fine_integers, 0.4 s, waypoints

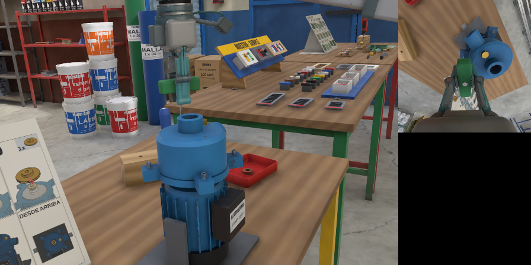R 874 112 302, -1 3 -100, -80 60 3, 20. Base. Camera 490 680 451, 50 -81 -31, -86 -51 -5
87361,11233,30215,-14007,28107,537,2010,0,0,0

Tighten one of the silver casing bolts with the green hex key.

87373,11400,30010,2827,31125,448,1176,-2,6,-1
